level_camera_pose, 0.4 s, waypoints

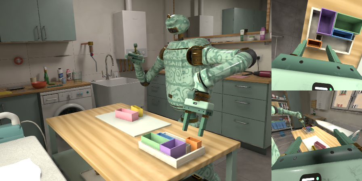R -10 74 1534, -2 7 -100, -95 -30 0, 110. L 209 332 822, -28 94 -21, -59 0 81, 67. Base. Camera 425, -1 19 98, 100 5 0
R498519634498507400405470500110 L552583455472594479441500581067 B500500500

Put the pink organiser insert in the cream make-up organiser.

R497519634 L537578475468594487464500593031
